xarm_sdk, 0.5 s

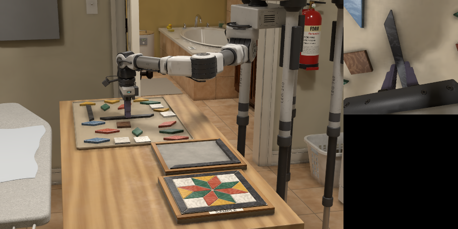R 710 -110 23, 0 0 -100, -21 -98 0, 20. Base. Camera 1436 1832 655, -41 -86 -29, -90 43 0
arm.set_servo_cartesian([709.5, -109.9, 23.5, 179.8, 0.0, -12.3])
arm.set_gripper_position(158)
base.move(0.0, 0.0, 0.0)

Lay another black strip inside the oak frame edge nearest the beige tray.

arm.set_servo_cartesian([707.8, -100.4, 41.5, 179.8, 0.0, -12.3])
arm.set_gripper_position(111)
